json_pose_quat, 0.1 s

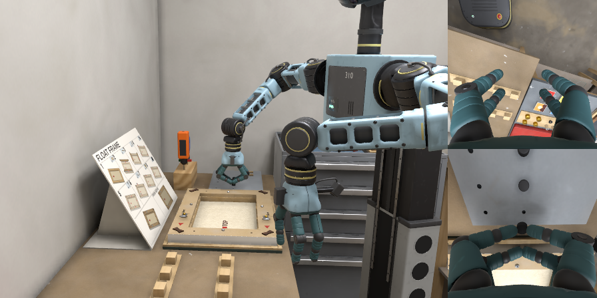R 318 -411 24, 0 2 -100, -95 30 0, 10, tips 19 -14 108, 19 13 108, -19 6 108, -19 -7 108. L 390 336 137, 0 0 -100, 0 100 0, 59, tips 18 38 131, 19 -38 131, -19 -38 131, -19 38 131. Base. Camera 716 1031 503, -24 -95 -22, -97 24 1
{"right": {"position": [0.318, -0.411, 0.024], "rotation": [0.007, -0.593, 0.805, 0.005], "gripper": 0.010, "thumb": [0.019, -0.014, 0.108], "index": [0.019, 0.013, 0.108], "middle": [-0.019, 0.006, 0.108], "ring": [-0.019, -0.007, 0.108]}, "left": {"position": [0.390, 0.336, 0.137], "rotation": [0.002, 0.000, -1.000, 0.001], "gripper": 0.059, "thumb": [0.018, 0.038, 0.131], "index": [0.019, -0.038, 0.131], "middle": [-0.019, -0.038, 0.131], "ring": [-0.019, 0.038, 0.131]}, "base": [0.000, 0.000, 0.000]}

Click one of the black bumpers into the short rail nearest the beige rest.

{"right": {"position": [0.347, -0.356, 0.042], "rotation": [0.006, -0.595, 0.804, 0.006], "gripper": 0.000, "thumb": [0.019, -0.012, 0.107], "index": [0.019, 0.010, 0.107], "middle": [-0.019, 0.005, 0.107], "ring": [-0.019, -0.006, 0.107]}, "left": {"gripper": 0.060}}
